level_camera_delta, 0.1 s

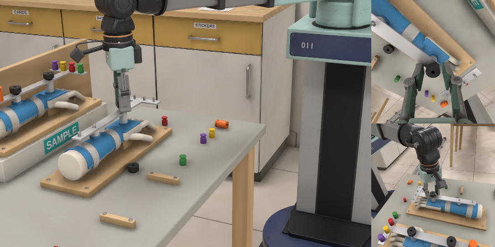R -152 416 1191, 0 100 0, -30 0 96, 34. Camera 516, -1 37 93, 100 2 0

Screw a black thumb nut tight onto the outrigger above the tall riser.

R500500500500499500466
